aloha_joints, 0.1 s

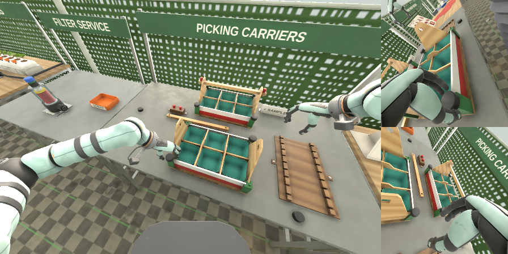R joints 89 110 -87 123 106 -49 28, 437 -360 242, 0 0 -100, 94 35 0, 45, tips 12 10 105, 18 68 106, 3 68 106. L joints 50 54 -53 117 94 -66 2, 402 85 87, 1 -2 -100, -18 98 -2, 42, tips 13 -12 105, 18 -66 106, 3 -67 106. Torso joints 254. Base. Head 0 42. Camera 135 -1 578, 66 0 -75, 0 -100 0
[0.874, 0.947, -0.924, 2.050, 1.642, -1.151, 0.039, 0.53, 0.013, -0.012, 0.105, 0.018, -0.066, 0.106, 0.003, -0.067, 0.106, 1.561, 1.916, -1.513, 2.152, 1.845, -0.847, 0.496, 0.56, 0.012, 0.010, 0.105, 0.018, 0.068, 0.106, 0.003, 0.068, 0.106, 0.254, 0.000, 0.000, 0.000, -0.001, 0.734]

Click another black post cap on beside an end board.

[0.892, 0.954, -0.926, 2.058, 1.653, -1.166, 0.058, 0.53, 0.013, -0.011, 0.105, 0.017, -0.066, 0.106, 0.003, -0.066, 0.106, 1.561, 1.916, -1.514, 2.152, 1.846, -0.847, 0.496, 0.55, 0.012, 0.010, 0.105, 0.018, 0.068, 0.106, 0.003, 0.067, 0.106, 0.254, 0.000, 0.000, 0.000, -0.001, 0.734]
